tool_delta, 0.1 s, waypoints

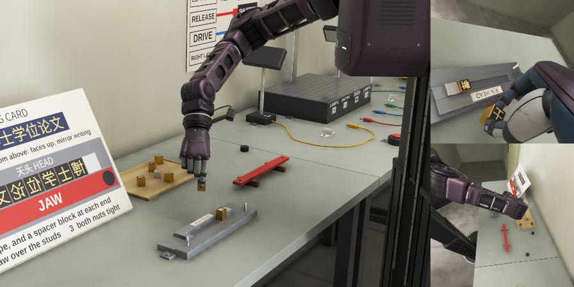R -16 559 1440, 0 100 1, 1 1 -100, 7, tips 14 24 104, 13 50 105, 5 38 53, -9 36 47, -18 35 43. Base. Camera 1448, 1 31 95, 100 -3 0

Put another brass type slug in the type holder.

R513520503500501462493t501512497i502490496m500500500r501499501l501499500 B500500500
